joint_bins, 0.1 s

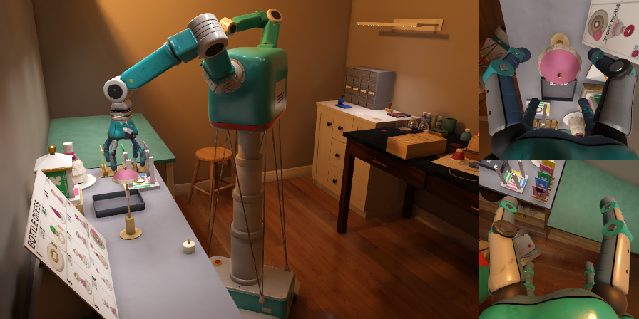R joints -2 124 38 143 -61 40 -34, 309 -188 465, 49 48 -73, 35 -87 -34, 126, tips 0 -73 123, 72 0 123, 0 72 123, -72 0 123. L joints 50 129 -86 107 116 -57 -107, 199 651 254, 0 0 -100, -2 100 0, 99, tips 0 57 123, 56 0 123, 0 -56 123, -56 0 123. Torso joints 542. Base. Camera -464 1602 664, 28 -90 -34, -95 -31 1

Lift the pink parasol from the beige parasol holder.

128 128 128 128 128 128 128 255 128 128 128 128 128 128 128 128 128 128 128 128 126 124 125 128 126 134 129 202 128 128 128 128 128 128 128 128 128 128 128 128 128 128 128 128
